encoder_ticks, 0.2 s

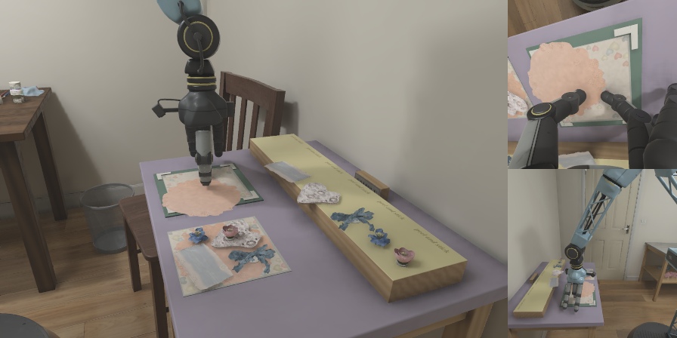R joints -28 50 -21 107 18 28 -92, 680 95 32, 0 -13 -99, 0 99 -13, 25, tips 0 -23 176, 30 125 157, 0 25 180, -30 123 158. Torso joints 558. Base. Camera 708 -638 373, 10 90 -42, 99 -10 1
1729,2612,1812,3267,2252,2369,998,25,0,-23,176,30,125,157,0,25,180,-30,123,158,558,0,0,2048

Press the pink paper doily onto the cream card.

1731,2614,1809,3267,2249,2370,998,11,0,-23,176,30,125,156,0,19,178,-30,125,157,557,0,0,2048
